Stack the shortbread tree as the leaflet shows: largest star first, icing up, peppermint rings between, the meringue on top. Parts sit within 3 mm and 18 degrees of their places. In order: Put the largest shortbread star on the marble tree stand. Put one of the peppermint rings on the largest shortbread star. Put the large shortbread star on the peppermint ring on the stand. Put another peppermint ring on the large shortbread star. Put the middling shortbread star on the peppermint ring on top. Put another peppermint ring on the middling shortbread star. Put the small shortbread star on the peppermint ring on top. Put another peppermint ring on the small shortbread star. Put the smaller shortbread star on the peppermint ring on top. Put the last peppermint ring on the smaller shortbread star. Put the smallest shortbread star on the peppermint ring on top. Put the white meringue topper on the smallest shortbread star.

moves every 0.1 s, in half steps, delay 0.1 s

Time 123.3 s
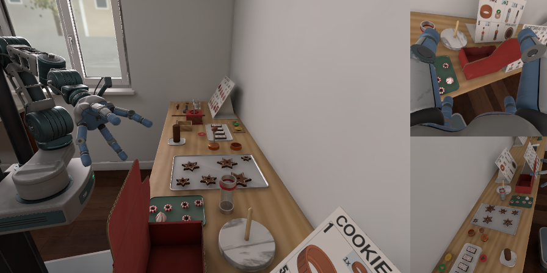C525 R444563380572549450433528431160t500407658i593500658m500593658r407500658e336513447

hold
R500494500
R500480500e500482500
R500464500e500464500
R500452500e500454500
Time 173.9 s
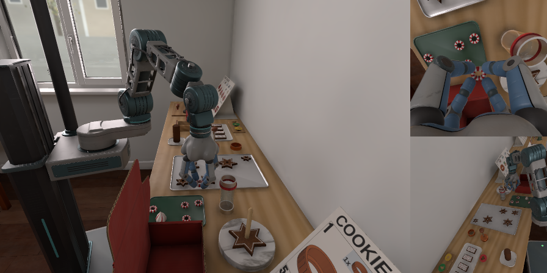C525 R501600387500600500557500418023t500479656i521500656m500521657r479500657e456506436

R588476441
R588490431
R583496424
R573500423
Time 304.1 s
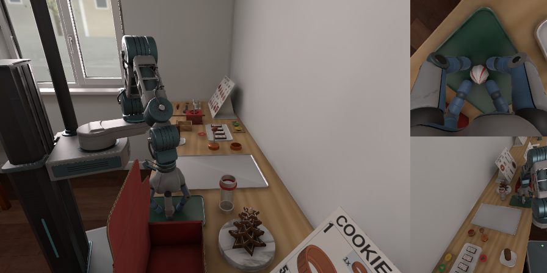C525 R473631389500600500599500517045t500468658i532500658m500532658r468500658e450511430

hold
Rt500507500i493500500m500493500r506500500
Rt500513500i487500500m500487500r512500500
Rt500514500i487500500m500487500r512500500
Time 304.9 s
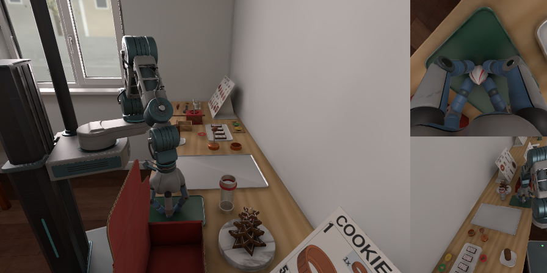C525 R473631389500600500599500517028t500477658i524500658m500524658r476500658e450511430

hold
hold
R500492500e492504509
R500482500e492498515
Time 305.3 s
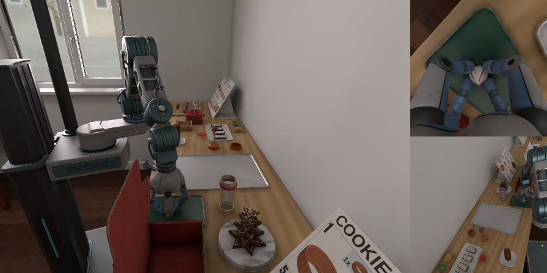C525 R473631389500600500599500517028t500477657i524500657m500524657r476500657e450511430

R506468501e493486519
R518456501
R538444500
R557436501
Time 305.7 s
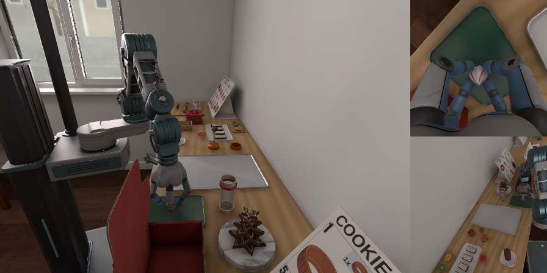C525 R475623389500600500599500517028t500477657i524500657m500524657r476500657e448509434

R571432497
R578432492
R581430487
R582430483
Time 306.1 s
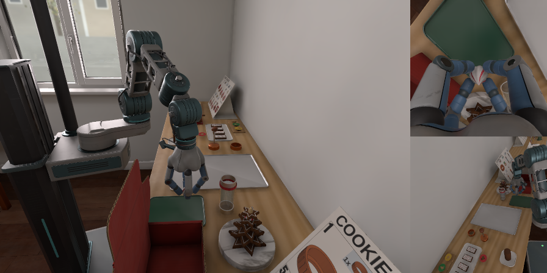C525 R490609388500600500599500517028t500477657i524500657m500524657r476500657e452507438

R581436474
R582446467
R586462455
R588476445
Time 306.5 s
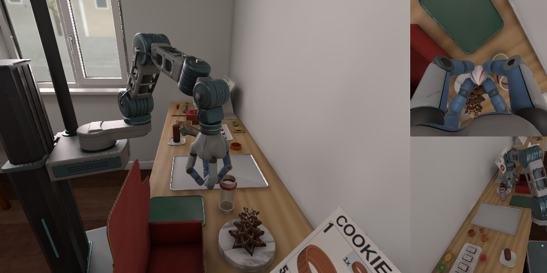C525 R507596382500600500599500517028t500477657i524500657m500524657r476500657e459509434

R585488435
R582494428
R573498427
R560500431
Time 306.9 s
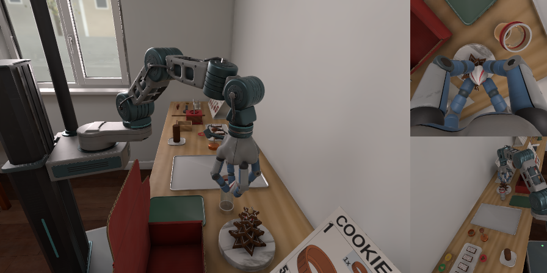C525 R525593369499600500599501517028t500477657i524500657m500524657r476500657e471518420

R541502446
R524502463
R511502483
hold
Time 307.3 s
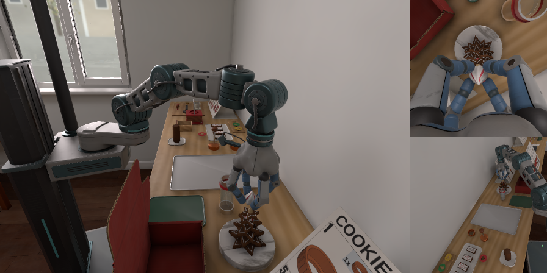C525 R533593359500600500599500517028t500477657i524500657m500524657r476500657e478528407

hold
R500500498
hold
hold
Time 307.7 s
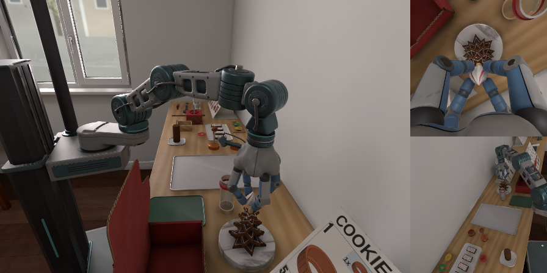C525 R533593359500600500599500517028t500477657i524500657m500524657r476500657e478529406

hold
R500506502
R500516502
R500524502
R500528500
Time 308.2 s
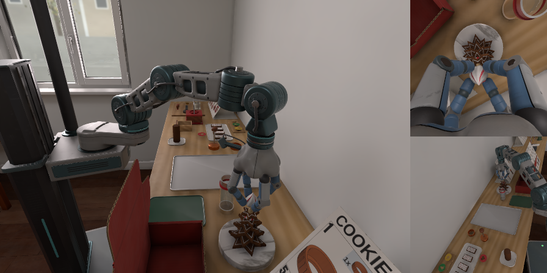C525 R533595359500600500599500517028t500477657i524500657m500524657r476500657e478529406

R500524500
R500516502
hold
R500502500
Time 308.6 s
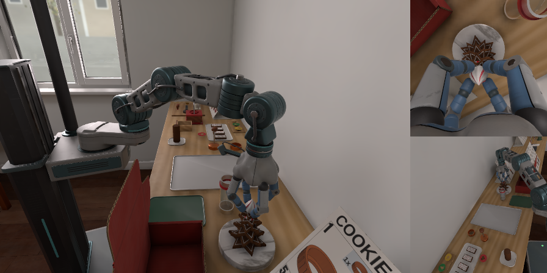C525 R533599359500600500599500517028t500477657i524500657m500524657r476500657e478530406

hold
hold
hold
Rt500501500i498500499m500497499r502500500
Rt500499500i499500500m500499500r501500500
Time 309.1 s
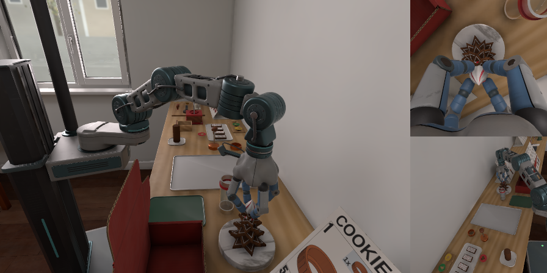C525 R533600359500600500599500517028t500477657i524500657m500524657r476500657e478530406

Rt500498500i502500500m500502500r498500500
Rt500496500i504500500m500504500r496500500
hold
Ri503500500r498500500
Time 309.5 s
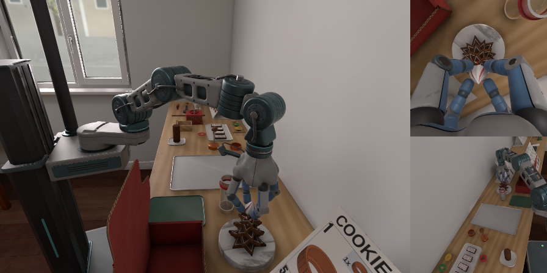C525 R533600359500600500599500517034t500474658i526500657m500526658r473500657e478530406

Rt500499500
Rt500499500m500501500
Rr499500500
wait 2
R500492500t500497500i503500500m500503500r497500500
R500482500
R500468500
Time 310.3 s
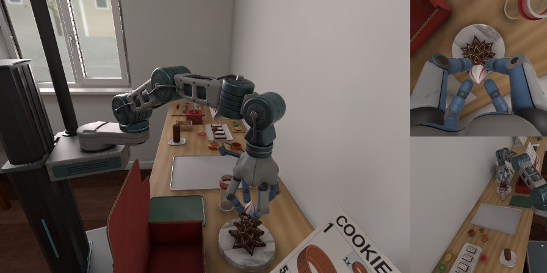C525 R533599359500600500599500517039t500471658i529500658m500529658r471500658e478530406

R500456502
R495446503498500498500e493486507
R491444505495500493500
R482448511492500487500
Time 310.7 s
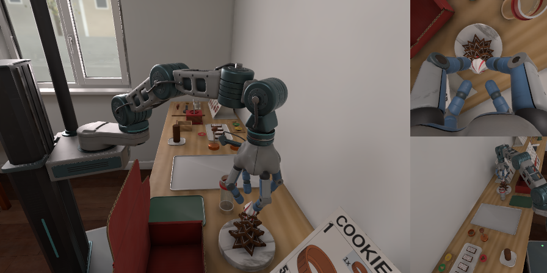C525 R533591359501600499599499517044t500469658i531500658m500531658r469500658e477527407

R475452516489500480500
R468456521486500475500
R464458525482500473500
R462458524482500473500
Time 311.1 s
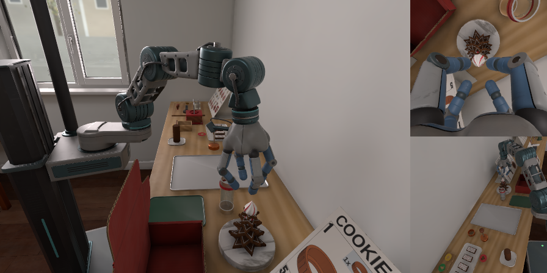C525 R528581362514599491598487518044t500469658i531500658m500531658r469500658e467516418

R462460522482500473500
R466464521484502473500
R470468522486500475500
R477476515489500482500
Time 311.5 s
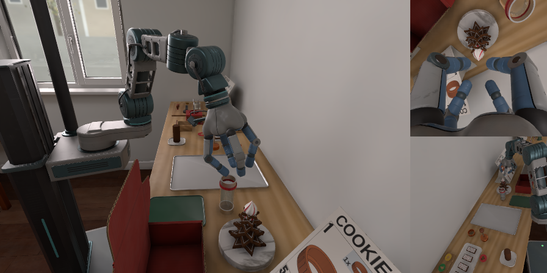C525 R521572366534592479593470520044t500469658i531500658m500531658r469500658e453505435

R485484508493500491500
hold
hold
R500500500500500500500
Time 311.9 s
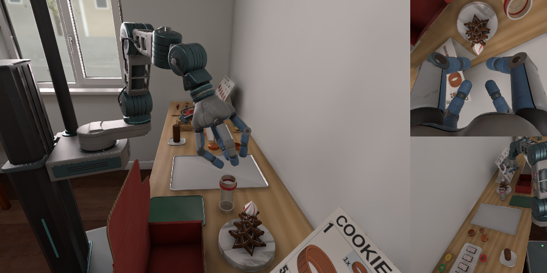C525 R518568369542587473590463522044t500469658i531500658m500531658r469500658e447501442

hold
hold
hold
hold
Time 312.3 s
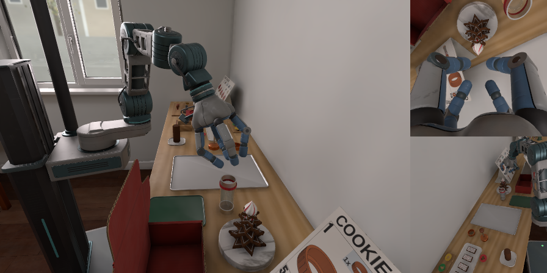C525 R518568369542587473590463522044t500469658i531500658m500531658r469500658e447501442

hold
hold
hold
hold
